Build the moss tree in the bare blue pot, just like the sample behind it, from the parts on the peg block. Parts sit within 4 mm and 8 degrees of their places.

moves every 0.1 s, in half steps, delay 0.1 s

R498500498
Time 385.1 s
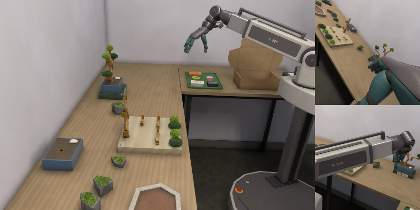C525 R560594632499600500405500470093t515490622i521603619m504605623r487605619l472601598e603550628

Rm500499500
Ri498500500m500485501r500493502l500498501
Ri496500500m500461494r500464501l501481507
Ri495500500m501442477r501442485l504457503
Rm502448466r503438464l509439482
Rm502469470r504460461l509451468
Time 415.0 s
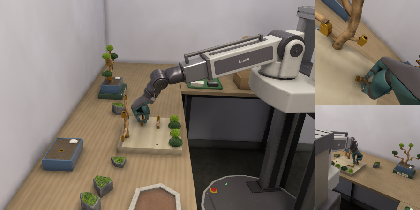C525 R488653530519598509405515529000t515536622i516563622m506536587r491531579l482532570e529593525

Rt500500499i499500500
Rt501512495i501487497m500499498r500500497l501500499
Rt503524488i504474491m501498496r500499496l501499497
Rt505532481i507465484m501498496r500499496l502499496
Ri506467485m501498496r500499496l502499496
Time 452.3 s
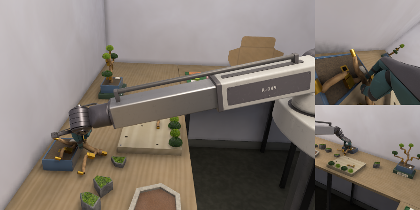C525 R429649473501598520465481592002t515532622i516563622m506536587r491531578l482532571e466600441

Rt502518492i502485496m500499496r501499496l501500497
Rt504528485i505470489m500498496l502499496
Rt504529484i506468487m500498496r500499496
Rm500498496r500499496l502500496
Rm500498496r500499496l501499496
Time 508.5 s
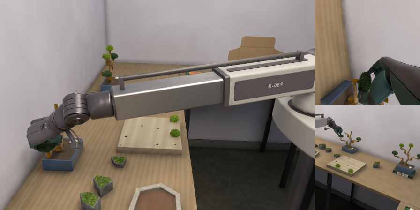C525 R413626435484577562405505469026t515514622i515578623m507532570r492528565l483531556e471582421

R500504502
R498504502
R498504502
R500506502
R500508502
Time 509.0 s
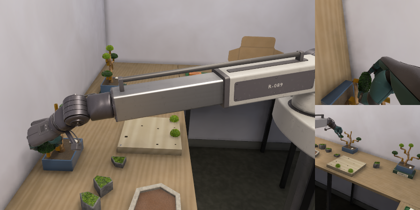C525 R413628435484577562405505469026t515514622i515578623m507532570r492528565l483531556e471583421

R498510502
R498510502
hold
R500502500
hold
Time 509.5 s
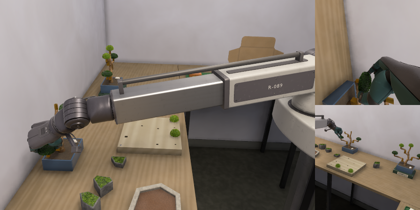C525 R413630436484577562405505469026t515514622i515578623m507532570r492528565l483531556e470585422

hold
Rt501509499i500490500m500500499
Rt500504500i500496500r500500499
Rt500499500i501500500m500500501r500500499l501500500
Ri501500500m500500501r499500500l500500499
Ri500501500r500500499l500500501
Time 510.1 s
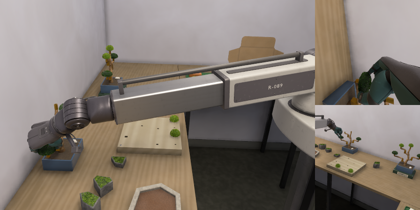C525 R413630435484577562405505469028t515513622i516579623m507532570r492528565l483531556e471585421

Rt500499500i500501500r500500499l500500501
Rt500498500i500502500r501500500l500500501
Rt500494500i500506500m500500503r500500502l500500502
Rt500496500i499505500m500502508r500501505l500500505
Rt500499500m500502511r499501505l500501510
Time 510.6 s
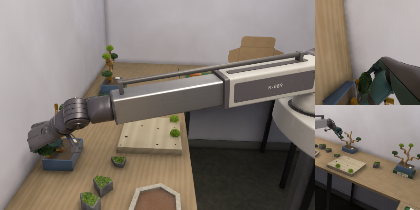C525 R413630435484577562405505469032t515511622i516582623m507532571r492528565l483531556e471585421

Rm499502510l500501507
R502486498m499502508r500501503
R508464494500498500500t500501500i500499500m499502506r500502507l500502507
R530452503496494496500t500504500i500495500
R560450523494488490500
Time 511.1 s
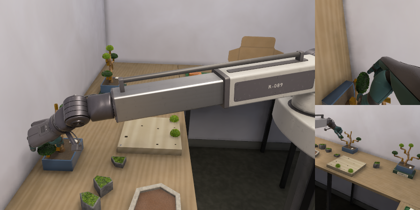C525 R414625434483577561406505468035t515510622i515585623m506535586r492531575l482532567e473579422

R583464542492482488500i500494500
R591478554490478486500i500497500l500500501
R593492560488478486500t500501500
R595498562488478486500t500502500
R595504562490480486500t500499500i500498500
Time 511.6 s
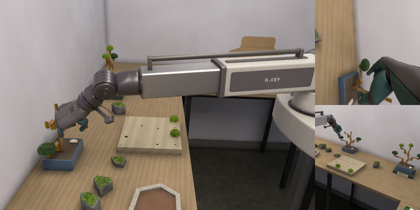C525 R437619447482584551414511451029t515514622i515579623m506536587r492531578l482532570e495570443

R593510564492480486500t500504499i500493500m500500498r500499498l501500499
R593514564492480486500t500501500i500499500m500501500r500500499l500500501
R593518564490478486500i500502500l500500501
R591520564490478486500t500501500i500503500
R591520562490480488500t500501500
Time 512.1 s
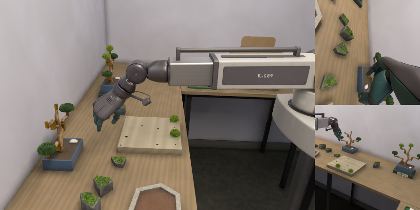C525 R463622463482590540427516433027t515516622i515578623m506537586r492531578l482532570e516570465

R591522562490480488500
R591524564490478488500
R591526564490478488500
R591526564490478490500
R591528564490476492500
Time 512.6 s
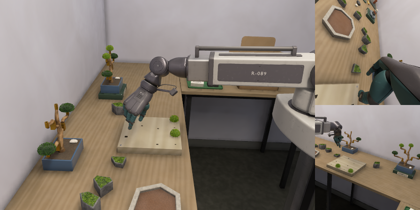C525 R485627478483594529442515420026t515517622i515578623m506537587r492532578l482532570e530573481

R591530564488474492500
R589530564488474492500
R589532564488474492500
R587536562488474494500
R583542560486474494500
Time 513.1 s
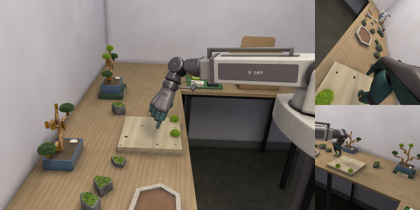C525 R512636496482598513465507406026t515517622i515578623m506537587r492532578l482532570e549581506

R565546549488480496500
R541548533494486496500
R520534518498492496500
hold
hold
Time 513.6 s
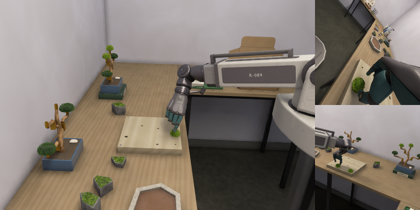C525 R525646505483598504479500402026t515517622i515578623m506537587r492532578l482532570e554590516

R498502500
hold
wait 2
R496502498
hold
R498500500
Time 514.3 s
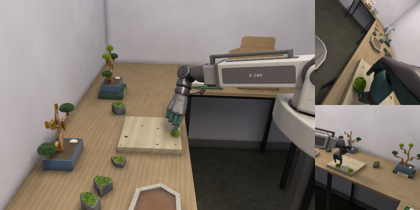C525 R525646505483599504479501402026t515517622i515578623m506537587r492532578l482532570e554590516

hold
R498500500
R498504500
R496518500
R494530500
R494532500500500502500
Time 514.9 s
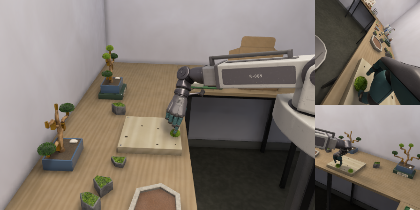C525 R524650505484599504479500402026t515517622i515578623m506537587r492532578l482532570e553593516

R496526500
R498516500
hold
hold
Rt500501500i500497500
Rt500504500i500494500
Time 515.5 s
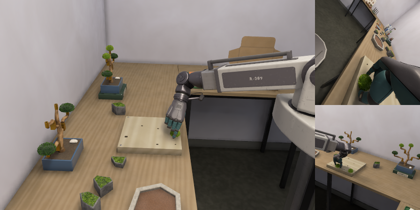C525 R524653505483598504479500402025t515517622i515578623m506537587r492532578l482532570e554596517

hold
hold
Rt500503500i499497500
Rt500503500i499502500
Rt500499500i499500500
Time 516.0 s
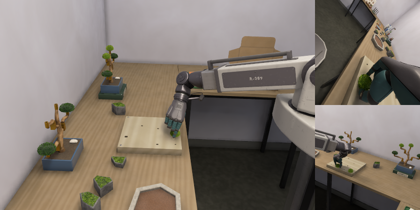C525 R524653505483598504479500402020t515520622i515573623m506537587r492532578l482532570e554596517

Rt500504499i501495500m500499499r500499499l501500499
Rt501508498i502489499m500498496r500499496l501499496
Rt501512497i502488498l502499496
Rt501512497i501487498m501498496r500499496l502499496
Rm501498496r500499496l502500496
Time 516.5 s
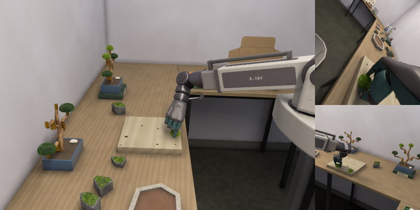C525 R524653505483598504479500402016t515522622i516571623m506535583r492531575l483531566e554596517

Rt501512498m500498496r500499496l501499496
Rm500499496r500499496l501499496
Rm500499496r500499496l500499496
R498498500m500499496r500499496
R498494500m500499496r500499496l500500498
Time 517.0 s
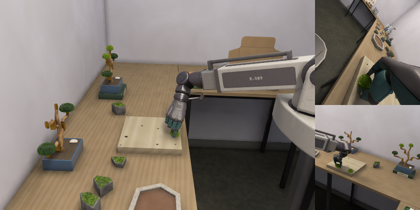C525 R524653505483598504479500402015t515522622i515571623m507533577r492529569l483530560e554596517

R498490500m500499496r500499496l501501498
R498484500m500499496r500500496
R498478500
R498474500m500500497r500500497l500500499
R494468496
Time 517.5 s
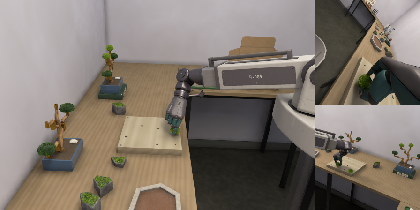C525 R524648505483598504479500402015t515522622i515571623m507532572r492528566l484531557e554592516

R480458490500504498500
R462450481500510498500
R437446469500514500500
R421448461500518500500
R415452458502520498500
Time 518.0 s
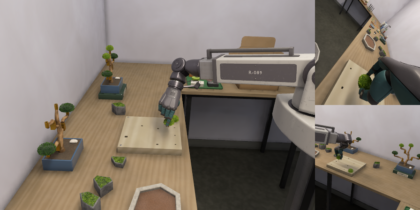C525 R512635499484599506469501405015t515522622i515571623m507532571r492528565l483531556e545581510

R411454456502520500500
R411456454500520502500
R411458456500520502500
R411460456500518500500
R409460456500518500500
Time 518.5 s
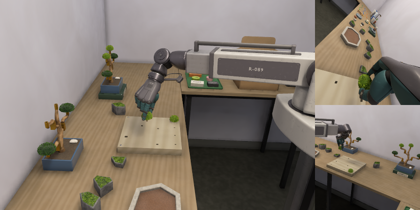C525 R491624488487599510454503411015t515522622i515571623m507532571r492528565l483531556e532572501

R409460456500518502500
R411458456502518502500
R411458456502518502500
R411460456500518502500
R411462456500518502500
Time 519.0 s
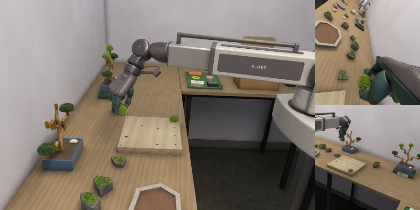C525 R465611475489599513438504421015t515522622i515571623m507532571r492528565l483531556e509561486

R409462456500518502500
R409464456500520504500
R409466456500520504500
R409468456502520502500
R405472454502520502500
